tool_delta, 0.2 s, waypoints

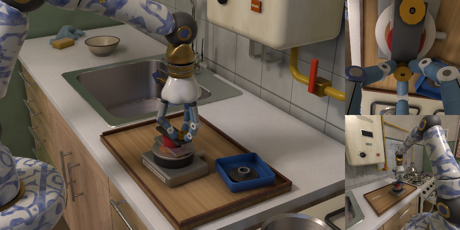R 13 524 970, 0 100 0, 99 0 16, 20, tips 0 -17 146, 16 9 146, -17 10 146. Base. Camera 660, -1 44 90, 100 2 0

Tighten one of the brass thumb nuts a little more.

R500500499500500513485t500511495i484491491m514492493
